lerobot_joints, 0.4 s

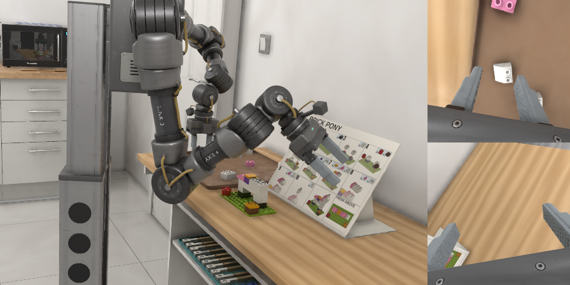R joints 6 -3 22 135 -43 -88 50, 502 -346 251, 75 -22 -63, -42 -89 -19, 110. L joints 70 62 -123 137 -57 -41 85, 233 361 86, -1 0 -100, 94 34 0, 43. Torso joints 846. Base. Camera 112 -1443 566, 9 97 -24, 99 -7 7
{"right_j1.pos": 6.0, "right_j2.pos": -2.7, "right_j3.pos": 22.2, "right_j4.pos": 135.2, "right_j5.pos": -42.7, "right_j6.pos": -88.4, "right_j7.pos": 49.7, "right_grip.pos": 100, "left_j1.pos": 70.0, "left_j2.pos": 62.4, "left_j3.pos": -122.7, "left_j4.pos": 136.7, "left_j5.pos": -57.3, "left_j6.pos": -41.4, "left_j7.pos": 84.6, "left_grip.pos": 39, "t1.pos": 846.0, "forward.pos": 0.0, "left.pos": 0.0, "turn_left.pos": 0.0}

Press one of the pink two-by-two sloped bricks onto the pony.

{"right_j1.pos": 6.1, "right_j2.pos": -2.7, "right_j3.pos": 22.3, "right_j4.pos": 135.1, "right_j5.pos": -42.6, "right_j6.pos": -88.4, "right_j7.pos": 49.7, "right_grip.pos": 100, "left_j1.pos": 61.8, "left_j2.pos": 78.6, "left_j3.pos": -121.3, "left_j4.pos": 130.7, "left_j5.pos": -41.7, "left_j6.pos": -38.8, "left_j7.pos": 55.1, "left_grip.pos": 39, "t1.pos": 845.9, "forward.pos": 0.0, "left.pos": 0.0, "turn_left.pos": 0.0}
